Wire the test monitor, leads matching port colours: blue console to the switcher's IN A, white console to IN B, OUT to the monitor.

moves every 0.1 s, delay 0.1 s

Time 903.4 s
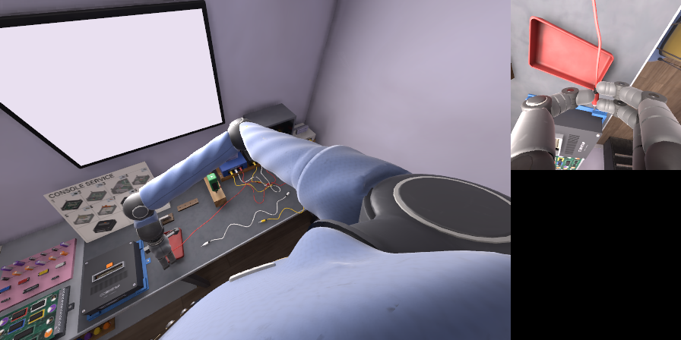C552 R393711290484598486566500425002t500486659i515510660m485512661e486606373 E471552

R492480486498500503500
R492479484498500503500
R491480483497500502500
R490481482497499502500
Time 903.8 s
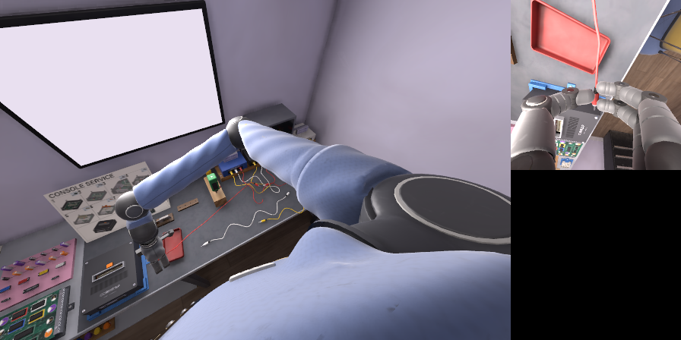C552 R390703284480597483566501425002t500486659i515510660m485512661e484604373 E471552

R489483482497499503500
R489484481497500503500
R489485481497500503500
R488486480498500503500
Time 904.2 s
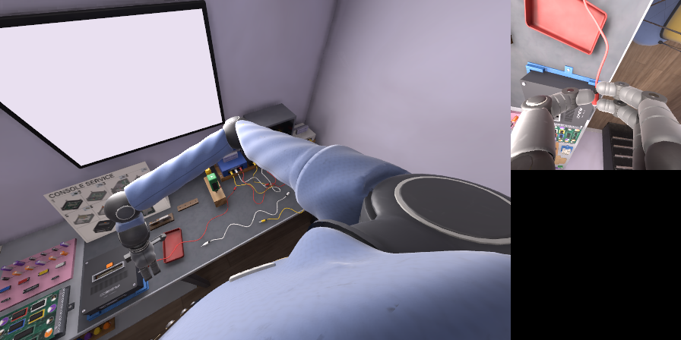C552 R385696277477595479566500425002t500486659i515510660m485512661e482604372 E471552

R487487480498500502500
R486488478497500502500
R487489479497500503500
R488491482498500503500
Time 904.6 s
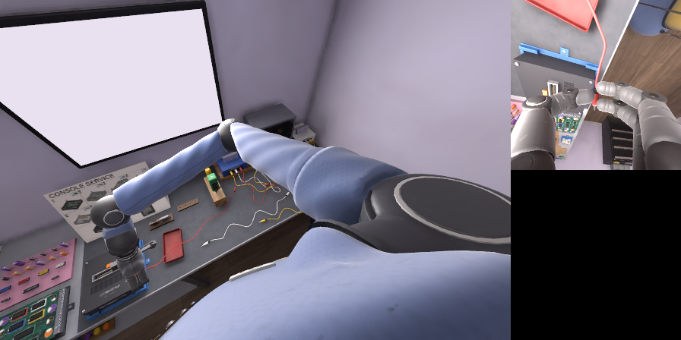C552 R380690268473593475567499425002t500486659i515510660m485512661e477604369 E471552

R490492484499500502500
R494495490
Ri500486491
hold
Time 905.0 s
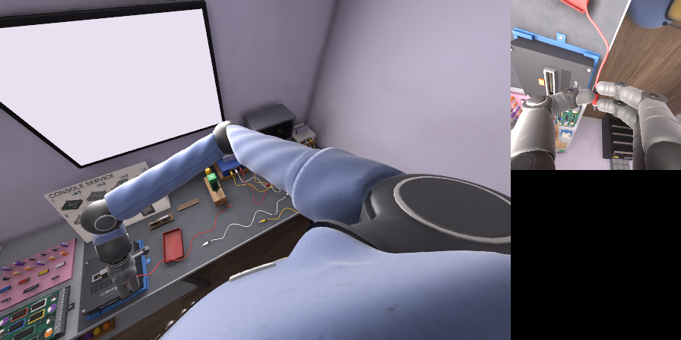C552 R376688263471592474567500425002t500486659i515510660m485512661e473605366 E471552

hold
hold
hold
R504499503500502500500
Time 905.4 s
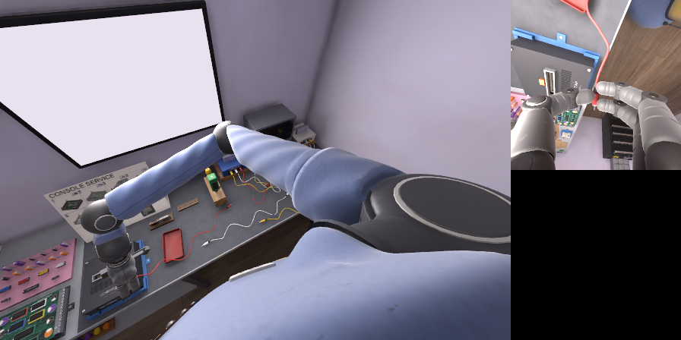C552 R376688263471592474567500425002t500486659i515510660m485512661e473605366 E471552

R510499509499504500500
R518498517499505499500
R526496524499507499500
R534492532499509498500e541493526
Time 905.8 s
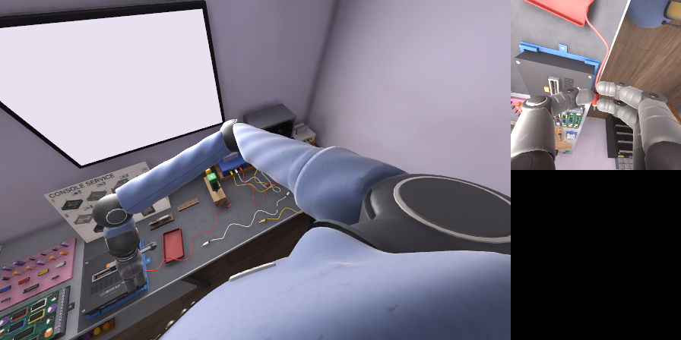C552 R382687269470592475562499421002t500486659i515510660m485512661e479605370 E471552

R542489538499510498500e549489529
R546486541499510498500e558488531
R549486542498510498500e563488528
R549486543498510498500e566486525
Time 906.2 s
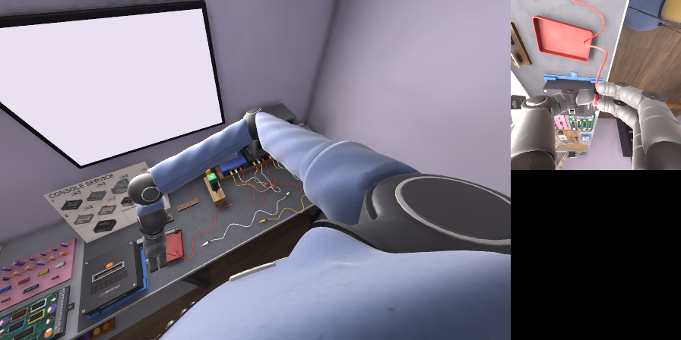C552 R400683286468592478549496413002t500486659i515510660m485512661e500601381 E471552

R549486543499510497500
R550488541499509497500
R551490540499509498500
R553494538498509498500
